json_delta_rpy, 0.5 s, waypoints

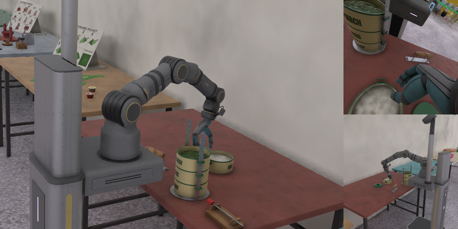R 510 114 851, 24 -36 -90, -87 33 -36, 22, tips 13 22 104, 17 57 105, 3 57 105. Base. Camera -661 -1362 1589, 53 79 -31, 84 -53 8

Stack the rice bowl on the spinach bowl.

{"arm": {"position": {"x": 0.1, "y": 1.4, "z": -41.4}, "rotation": {"roll": 0.4, "pitch": -0.2, "yaw": 0.0}, "thumb": {"thumb_x": 0.0, "thumb_y": 0.6, "thumb_z": -0.5}, "index": {"index_x": 0.0, "index_y": -0.1, "index_z": 0.0}, "middle": {"middle_x": 0.0, "middle_y": 0.1, "middle_z": 0.0}}, "base": {"forward": 0.0, "left": 0.1, "turn_left": 0.0}}
